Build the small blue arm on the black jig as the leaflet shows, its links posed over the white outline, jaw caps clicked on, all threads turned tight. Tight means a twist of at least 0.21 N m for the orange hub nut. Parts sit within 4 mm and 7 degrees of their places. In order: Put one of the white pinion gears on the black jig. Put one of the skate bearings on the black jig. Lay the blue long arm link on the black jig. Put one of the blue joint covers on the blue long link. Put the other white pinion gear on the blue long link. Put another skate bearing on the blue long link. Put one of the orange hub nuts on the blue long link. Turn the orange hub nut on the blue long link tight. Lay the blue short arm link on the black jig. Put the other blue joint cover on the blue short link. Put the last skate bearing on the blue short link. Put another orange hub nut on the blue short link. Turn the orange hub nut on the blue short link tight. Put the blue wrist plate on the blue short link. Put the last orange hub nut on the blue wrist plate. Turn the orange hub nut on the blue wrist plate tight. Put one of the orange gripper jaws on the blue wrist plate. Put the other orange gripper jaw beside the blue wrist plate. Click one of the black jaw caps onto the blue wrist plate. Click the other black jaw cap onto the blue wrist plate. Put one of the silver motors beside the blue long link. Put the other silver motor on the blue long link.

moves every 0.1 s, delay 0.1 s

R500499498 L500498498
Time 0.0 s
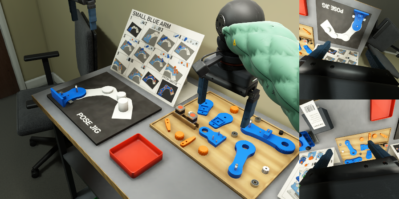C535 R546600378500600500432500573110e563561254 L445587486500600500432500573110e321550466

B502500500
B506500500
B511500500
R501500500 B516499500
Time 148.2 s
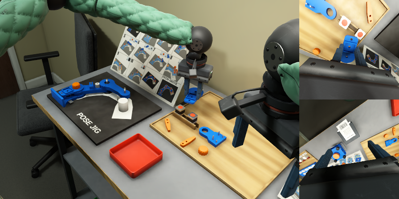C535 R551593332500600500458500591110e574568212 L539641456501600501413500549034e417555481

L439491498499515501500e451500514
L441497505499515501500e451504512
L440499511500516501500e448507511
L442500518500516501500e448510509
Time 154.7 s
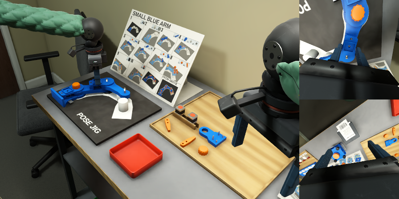C535 R551593332500600500458500591110e574568212 L450647492500600501481500598042e325571485

L515477491500498500494
L528484485500497500500
L541490479500496500500e548483511
L550496475500495500500e558482511
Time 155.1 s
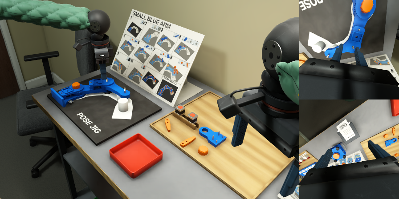C535 R551593332500600500458500591110e574568212 L460640487500600501477500597036e332568487

L555498474500494500500e564485510
L555498475500494500500e564491508
L557498475500494499500e567492505
L556499476500493499500e567492501
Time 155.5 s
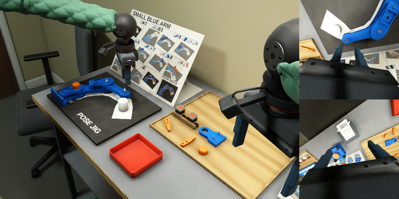C535 R551593332500600500458500591110e574568212 L484639476500600500468499595036e357561491

L556498477500494499500e567495498
L557498478500494499500e567497495
L558499480500494499500e568499492
L558498481500494499500e567501489
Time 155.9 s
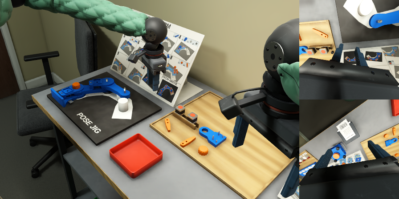C535 R551593332500600500458500591110e574568212 L506639467500600500460500592036e384557490

L557499482500494499500e564504487
L556499483500494499500e563505484
L558498484500494499500e565506480
L559498485500494500500e564509477
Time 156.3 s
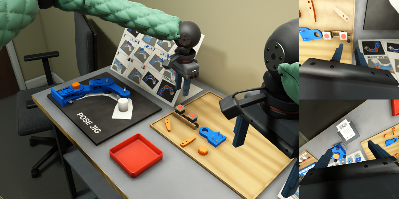C535 R551593332500600500458500591110e574568212 L536639458500600500451500587036e411556484

L558498486500494500500e561512475
L558498487500494499500e560512472
L558499489500494499500e561514468
L558498490501494499500e561516464
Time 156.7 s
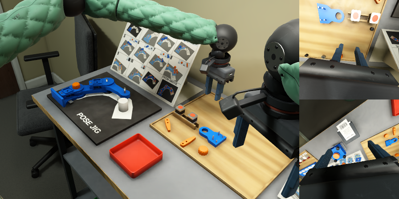C535 R552593332500600500458500591110e574568212 L559639453499600499444500583036e436559473

L559498490501494499500e562519459
L557500491501494499500e560521455
L553506493500494499500e557527453
L543514496500495499500e549531456
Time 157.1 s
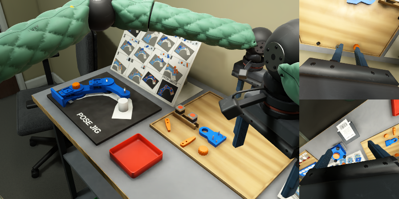C535 R552593332500600500458500591110e574568212 L589640447499600500436500576036e460564457

L532521498501497499500
L520525500501498499500
L510525501
L502520501
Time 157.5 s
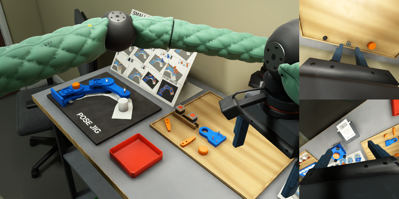C535 R552593332500600500458500591110e574568212 L602650446499600499432500573036e475574443

L499513501
L498507501
L498502501
hold
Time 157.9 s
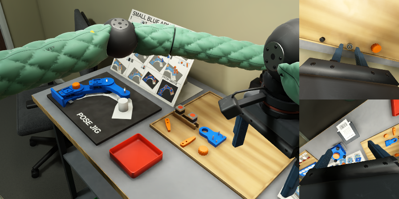C535 R551593332500600500458500591110e574568212 L603656446500600500432500573036e477579442

hold
L498498500
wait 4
L496498500
hold
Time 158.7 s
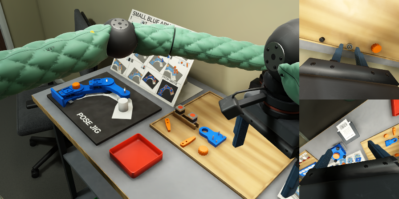C535 R551593332500600500458500591110e574568212 L603656446500600500432500573036e477579442

hold
L498498500
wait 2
L499502501
L499506502
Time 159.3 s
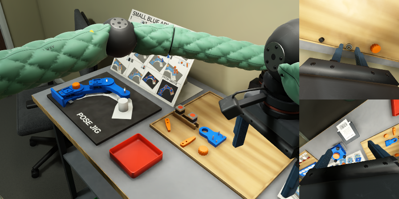C535 R551593332500600500458500591110e574568212 L602656446500600500432500573036e476579443

L498510501e510512487
L498511501e510513487
L499508500
L498505500
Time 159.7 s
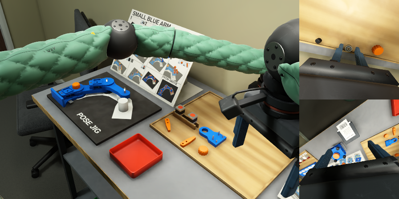C535 R551593332500600500458500591110e574568212 L603660447500600500432500573036e477581442

L498501500
hold
L498498499500500499464
hold
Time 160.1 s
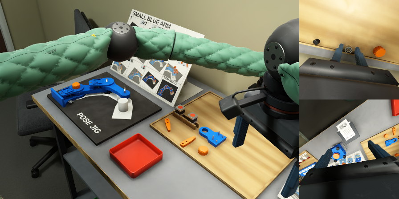C535 R551593332500600500458500591110e574568212 L603662447500600500432500573036e477582442

hold
hold
hold
hold
L498495500
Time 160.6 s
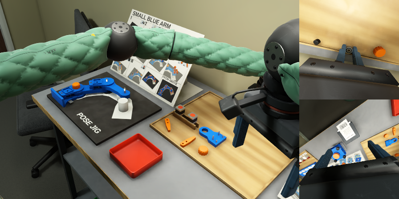C535 R551593332500600500458500591110e574568212 L603662447500600500432500573021e477582442

L497490500
L492477501
L485466503
L471458507e482476518
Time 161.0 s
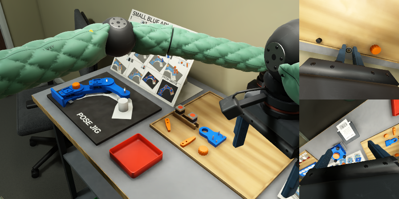C535 R552593332500600500458500591110e574568212 L601656447501600500432500573021e475579444

L457458509
L445463512
L439474513e455481535
L437484514e453485533
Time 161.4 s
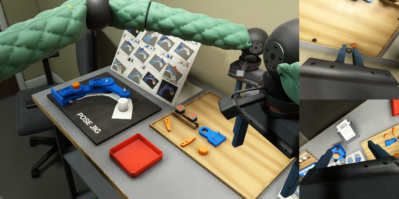C535 R551593332500600500458500591110e574568212 L581640451501600501432501573021e458564459

L436492513e452491531
L434498513e450495529
L434499514e449497526
L434499515e449498523
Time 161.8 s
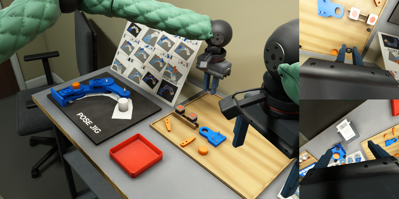C535 R551593332500600500458500591110e574568212 L554637457501600500432501573021e432556475

L433499515
L434500514
L434499514e447502515
L435499514e447502512
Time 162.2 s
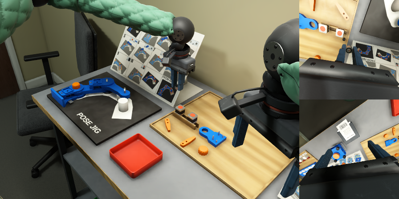C535 R551593332500600500458500591110e574568212 L525637464501600500432501573021e405555485

L435499514e445504510
L436500514e445505507
L437500513
L445499512
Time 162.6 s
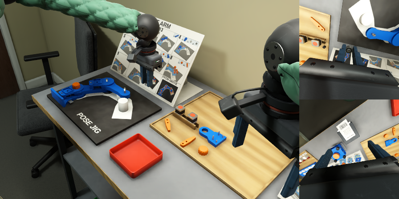C535 R551593332500600500458500591110e574568211 L497637470501600500432501573021e377555490

L454501510
L468504507
L479507505e487506500
L489510502e499503500
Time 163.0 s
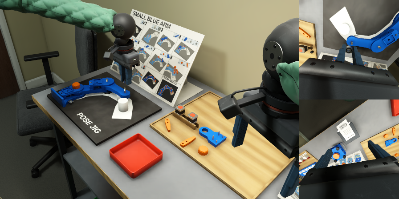C535 R551593332500600500458500591110e574568211 L480638474501600500432501573021e357559490

L496511500
L499506500
L498502500
L498500500
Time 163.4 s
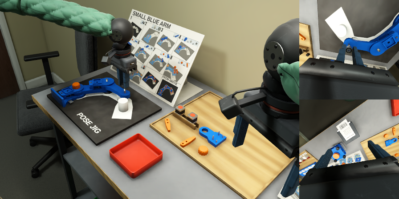C535 R551593332500600500458500591110e574568212 L478642474500600500432500573021e355560490

hold
hold
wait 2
L499499499
L500500499
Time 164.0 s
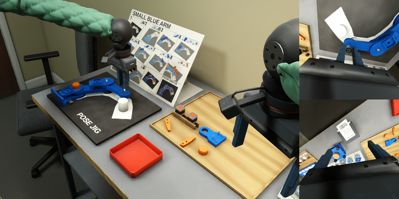C535 R551593332500600500458500591110e574568212 L478643474500600500432500573021e355560490

hold
hold
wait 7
L499500499500500501500
L499502499
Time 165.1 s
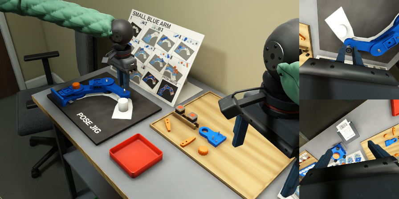C535 R551593332500600500458500591110e574568212 L478643474500600500432500573021e355560490

L499504500
L499504500
L499503500
L499503499
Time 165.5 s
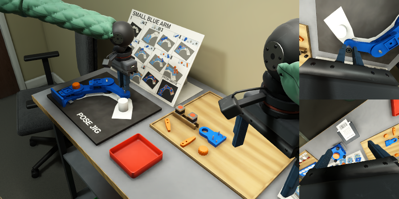C535 R551593332500600500458500591110e574568212 L479645474499600500432500573021e356561490

L499504499
L499504500
L499504500
L499504500
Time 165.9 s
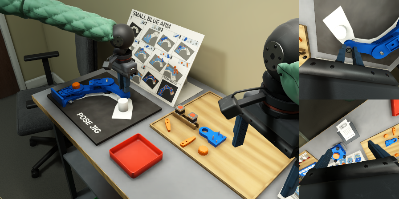C535 R551593332500600500458500591110e574568212 L479647474499600500432500573021e357562491

L499504500
L498504500
L498503499
L499502499
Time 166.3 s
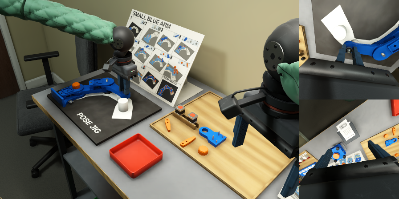C535 R551593332500600500458500591110e574568212 L478650474499600500432500573021e357563491

hold
L499500500
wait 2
L499500500500500500510
L499498500500500500508
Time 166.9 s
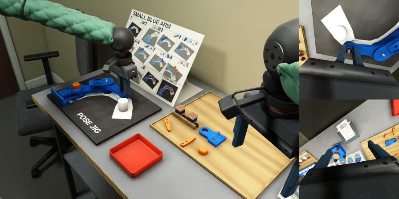C535 R551593332500600500458500591110e574568212 L478650474500600500432500573021e357563491

L499494500
L499489499
L501481497e506491499
L505475493501500500516
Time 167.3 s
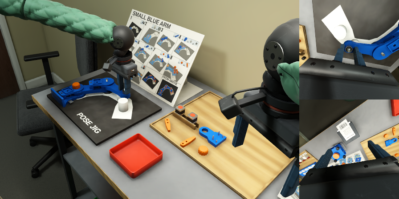C535 R551593332500600500458500591110e574568212 L479648474500600500432500573029e357563491

L515479484
L526489473
L537495464e550491500
L543498458e560489497
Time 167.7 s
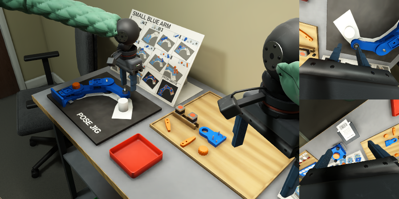C535 R551593332500600500458500591110e574568211 L485640467500600501432499573045e364558490

L544499455e562493495
L545499453e563497493
L545498454e565497489
L545498454e564497486
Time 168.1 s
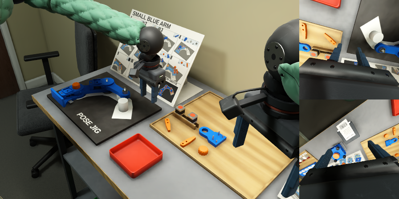C535 R552593332500600500458500591110e574568212 L505640448499600501432499573045e389553488

L545499454499500499500e563500483
L546499455e562503481
L544499456e560503478
L542499457e556504477
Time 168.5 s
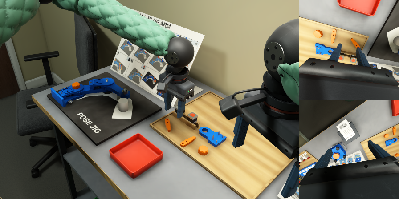C535 R552593332500600500458500591110e574568212 L526640428499600500432499573045e416551481

L537504462e551508477
L530510469e543511480
L521518478
L513522487
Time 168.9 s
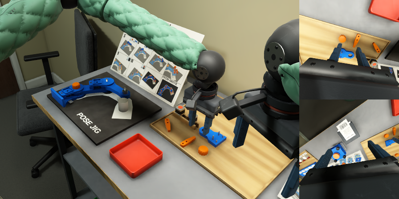C535 R552593331500600500458500591110e574568212 L541642412499600500432499573045e437553471

L506524493
L501519498
L499512499
L499504500
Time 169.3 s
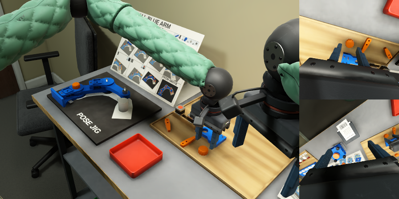C535 R551593332500600500458500591110e574568212 L547653407499600500432500573045e443559469

hold
hold
hold
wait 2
L498498500
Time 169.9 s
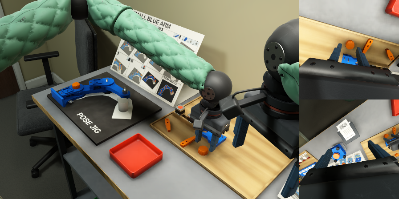C535 R551593332500600500458500591110e574568212 L547655407500600500432500573045e444560469

hold
L498498500
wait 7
L498503501
L498507501e505506498
L498511501
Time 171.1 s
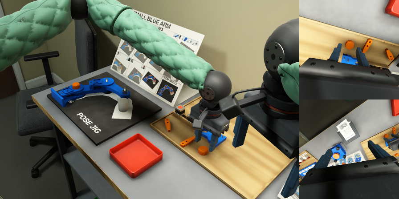C535 R551593332500600500458500591110e574568212 L547655407500600500432500573045e443560469

L498511501
L498509500500499499500
L499505500
L499502500500500500500
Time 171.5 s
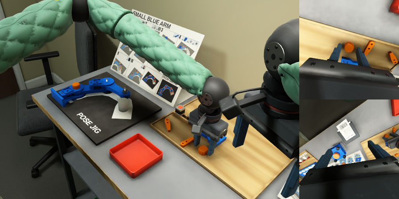C535 R552593332500600500458500591110e574568212 L547660407500600500431500573045e444562469

hold
hold
L498498500500500500460
L498498500500500500460
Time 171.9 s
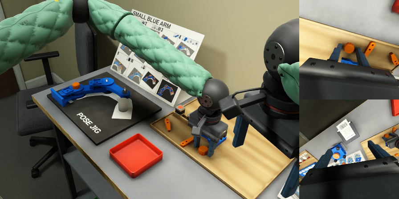C535 R551593332500600500458500591110e574568212 L547661407500600500431500573045e444563469

L499499500500500500461
L499499500
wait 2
L498495500
L497490501
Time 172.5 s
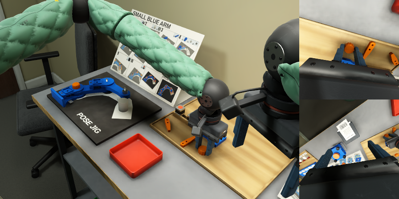C535 R551593332500600500458500591110e574568212 L547661407500600500431500573031e444563469

L493479505500497499500
L487469511500492500500e487485505
L476462522500486500500e474479510
L467460530500481500500e462478515
